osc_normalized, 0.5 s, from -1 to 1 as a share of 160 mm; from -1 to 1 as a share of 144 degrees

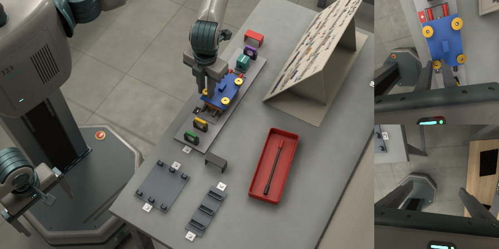R 437 -221 1024, 0 0 -100, 0 -100 0, 128. L 448 362 951, 0 0 -100, 99 12 0, 23. Base. Camera 1054 -259 2198, -39 34 -86, 72 69 -5

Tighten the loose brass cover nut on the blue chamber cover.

[0.000, 0.000, 0.000, 0.000, 0.000, 0.000, -1.00, 0.002, 0.003, 0.003, 0.003, 0.001, -0.425, 0.81, 0.000, 0.000, 0.000]
